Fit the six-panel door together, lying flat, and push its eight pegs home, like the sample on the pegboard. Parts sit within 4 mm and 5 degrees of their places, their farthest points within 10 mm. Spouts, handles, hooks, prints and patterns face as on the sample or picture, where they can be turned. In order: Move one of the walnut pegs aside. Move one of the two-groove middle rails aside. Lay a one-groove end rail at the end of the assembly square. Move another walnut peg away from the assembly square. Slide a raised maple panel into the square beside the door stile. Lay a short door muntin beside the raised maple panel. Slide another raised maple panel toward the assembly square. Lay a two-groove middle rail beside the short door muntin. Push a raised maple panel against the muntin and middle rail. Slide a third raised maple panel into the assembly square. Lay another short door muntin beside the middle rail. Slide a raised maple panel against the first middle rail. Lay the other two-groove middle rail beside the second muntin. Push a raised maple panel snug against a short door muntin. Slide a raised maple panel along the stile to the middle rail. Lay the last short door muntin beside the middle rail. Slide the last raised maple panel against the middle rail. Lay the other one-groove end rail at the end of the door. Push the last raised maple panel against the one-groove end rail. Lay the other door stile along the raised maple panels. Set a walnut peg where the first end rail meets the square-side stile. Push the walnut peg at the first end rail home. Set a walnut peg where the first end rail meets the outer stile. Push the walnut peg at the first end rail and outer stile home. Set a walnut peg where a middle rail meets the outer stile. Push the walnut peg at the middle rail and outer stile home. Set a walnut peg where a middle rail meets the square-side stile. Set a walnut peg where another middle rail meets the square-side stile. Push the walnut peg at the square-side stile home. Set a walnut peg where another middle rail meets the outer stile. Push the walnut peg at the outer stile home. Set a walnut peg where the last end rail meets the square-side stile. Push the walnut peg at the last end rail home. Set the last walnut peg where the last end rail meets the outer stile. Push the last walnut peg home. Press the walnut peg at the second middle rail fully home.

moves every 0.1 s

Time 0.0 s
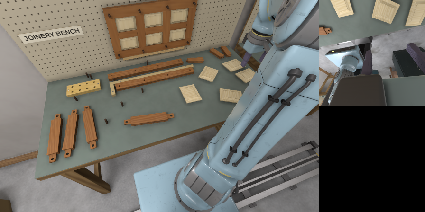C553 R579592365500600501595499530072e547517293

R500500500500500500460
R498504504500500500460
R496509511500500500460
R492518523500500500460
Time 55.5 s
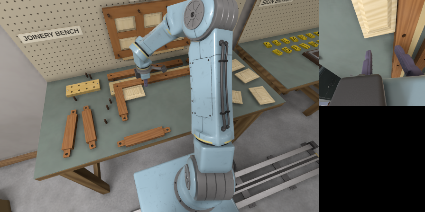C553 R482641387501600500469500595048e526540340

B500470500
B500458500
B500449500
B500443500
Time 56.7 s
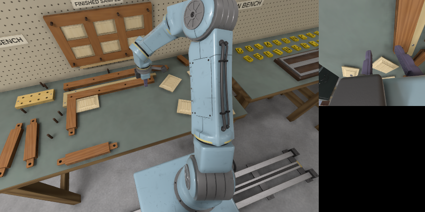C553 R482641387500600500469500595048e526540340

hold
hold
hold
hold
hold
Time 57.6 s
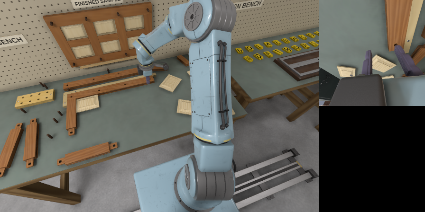C553 R486642396501600500475500597048e528544345

R522507555500510500500
R522508557500510501500
R522508556500511501500
R521508552500510500500
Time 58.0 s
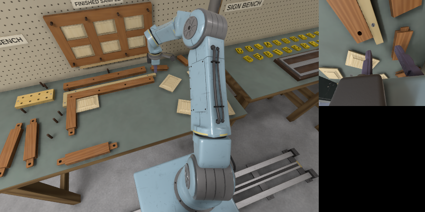C553 R495645420500600500490500600048e530557356

R515508538500506500500
R509508524501503500500
R505505511
hold
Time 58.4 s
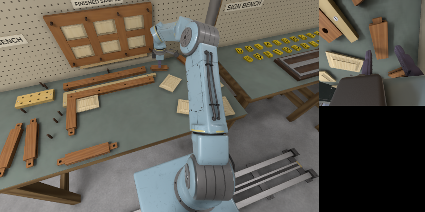C553 R501648431500600500497500600048e530567362

hold
R499500500
R499501500
R499506500
R499512499
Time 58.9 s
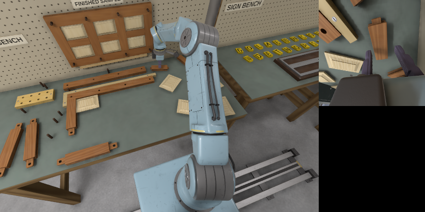C553 R500649432500600500496500600048e530567362

R499513501
R500510502
R500505502
R500502501
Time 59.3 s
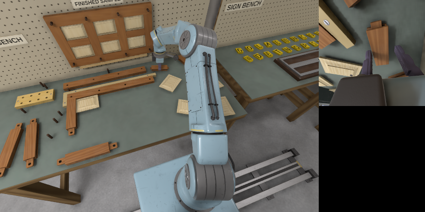C553 R500654432500600500496500600048e529570363

hold
hold
R500500500500500500460
R500500500500500500460
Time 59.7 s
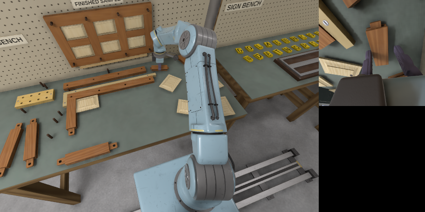C553 R500654432500600500496500600042e529570363

R500500500500500500460
R500500499500500500463
hold
R500500500
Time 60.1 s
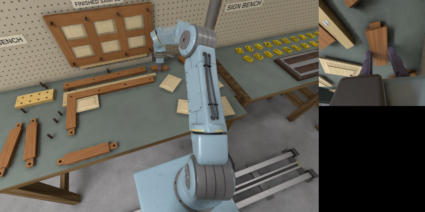C553 R500654432500600500496500600033e529570363

hold
hold
R500490500
R499480499
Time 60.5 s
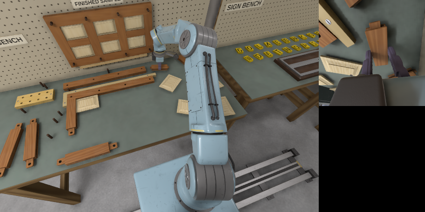C553 R500652432500600500496500600033e529569363

R494473494500499500500
R486473487500498500500
R474482474500497499500
R463493463500496499500
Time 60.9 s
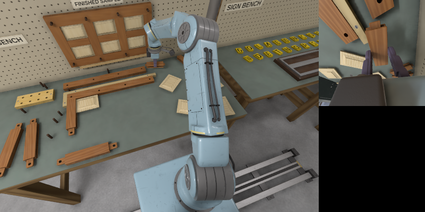C553 R491642424501600501493499600033e527560358

R457499458500496500500e486480485
R457500456500496500500
R456500455499495500500
R454499455499495500500
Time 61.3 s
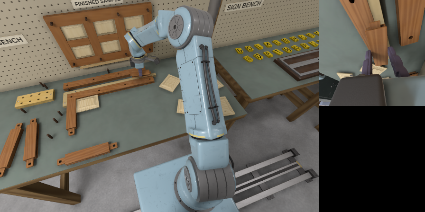C553 R472642405501600500486500599033e519552351

R455500456500496500500
R456500455500496500500
R455500455500495501500
R455500455500495501500
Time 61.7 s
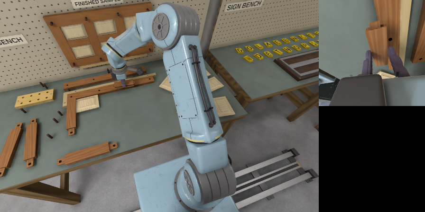C553 R454642387500600501480499598033e508547344

R456499455500496500500
R455499455500496500500
R456500456500496500500
R456502457500495500500
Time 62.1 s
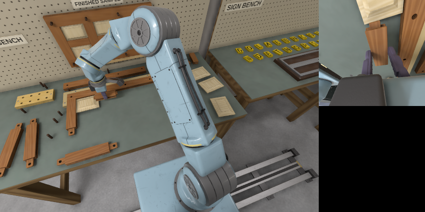C553 R432642365500600501473499596033e495546337

R458506458500496500500
R462511462499497500500e472511491
R472512472e478511495
R483511483e485508497
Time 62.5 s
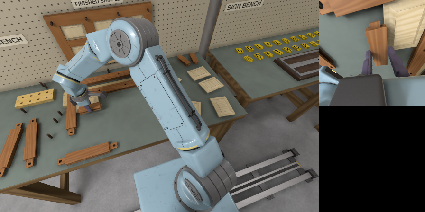C553 R417646351500600500469500595033e484550333

R492506492e493504499
Re498502500
hold
hold
R500506501501500500500
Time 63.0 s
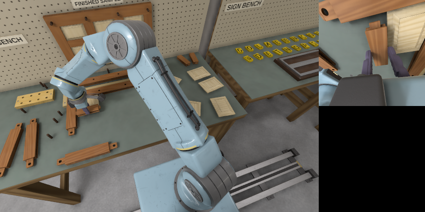C553 R416647350500600500470500595033e482551333

R500513502
R499516501501501501500
R499514500
R495508500500500500500
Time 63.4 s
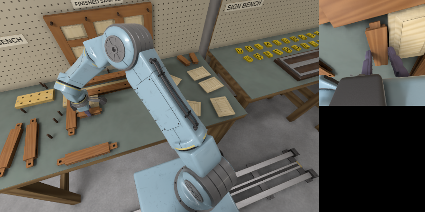C553 R416653350499600501470499596033e479554334

R491503502
R491501505
R494501508
R496501507
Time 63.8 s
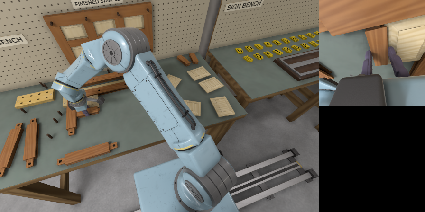C553 R412654352499600501470499595033e477556334

hold
hold
hold
R500501500500500500510
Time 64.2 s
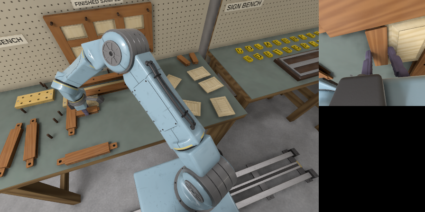C553 R412654353499600501470499595033e477557335

R500501500500500500506
hold
R500501502
hold
hold
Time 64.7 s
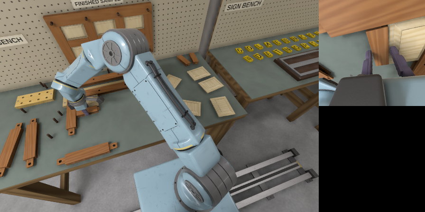C553 R412654352499600501470499595039e477557335

R500491501
R501482501500501500500
R506477503500504500500
R513478508500508500500
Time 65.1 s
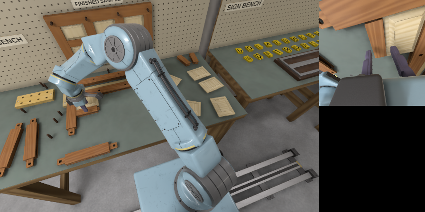C553 R414646354499600501474499597039e480553333

R525486517500517500500
R536495525500525500500
R544499530500530500500
R546500530499531500500
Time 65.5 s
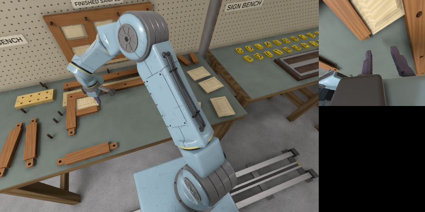C553 R430644365499600501512499599039e489547334

R546500531499532500500
R546501532500532500500
R546500531500532500500
R547500531500532500500e523495507
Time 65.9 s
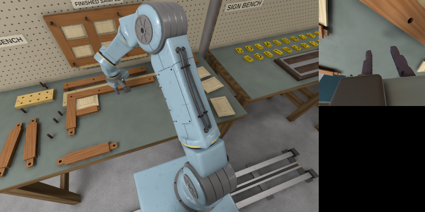C553 R451644378499600501558500581039e499543336

R546500531500532499500e522497508
R546500531500532499500e519499507
R546500532500531500500
R547500532500531500500
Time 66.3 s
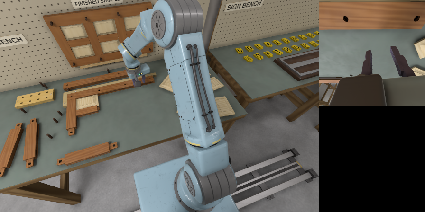C553 R472644392500600501589500545039e508542339

R546500531500532500500
R546500531500532500500
R546500532500532500500
R546501532500532500500
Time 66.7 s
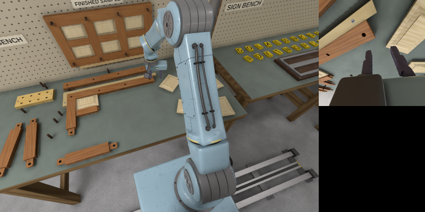C553 R492644405500600501600500497039e515544343

R546501532500532500500
R546501531500531500500
R545504530500527500500
R542509528500521500500
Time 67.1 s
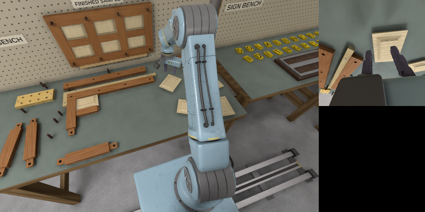C553 R512645419500600501589501455039e521549349

R532511522500512500500
R520510514501505500500
R509506506
hold
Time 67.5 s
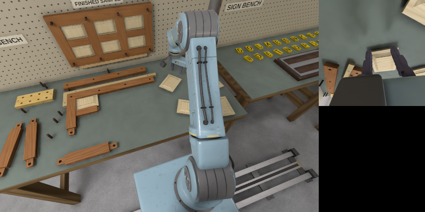C553 R520648424500600501585501448039e525555354

hold
hold
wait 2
R499500500
hold
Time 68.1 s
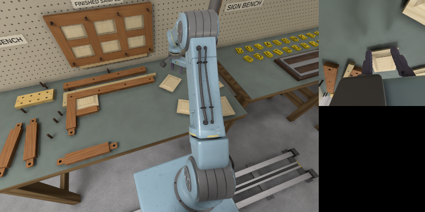C553 R520648424500600502586501448039e525554354

hold
hold
R500507499500500500509
R500514499
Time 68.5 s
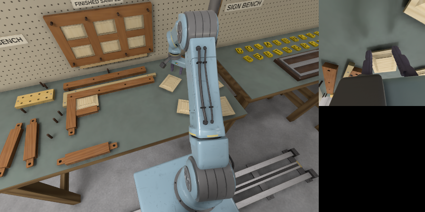C553 R520650424500600501586501448047e525555354

R500517499
R499515499
R497510496
R495503491
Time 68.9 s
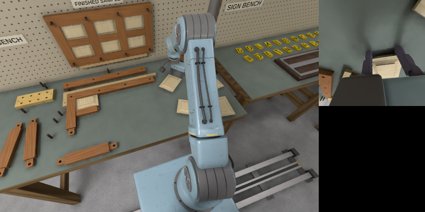C553 R519656423500600501586501448048e525557356

R493499486500502500500
R491500482500504500500
R486500474500505500500
R482499466500506500500
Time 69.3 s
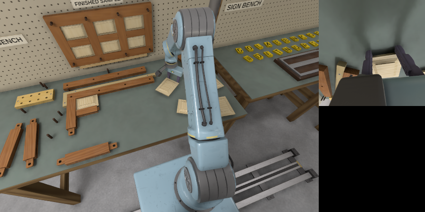C553 R514656412500600502582501443048e521552352

R479499462500507499500
R477500462499507500500
R475500463499507500500
R475500464500507500500
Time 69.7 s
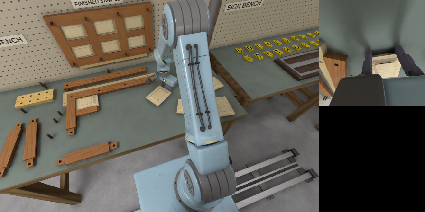C553 R503656396500600501576501435048e514545343

R474500465500507500500
R473500465499507500500
R472500466499506500500
R471500467500507500500
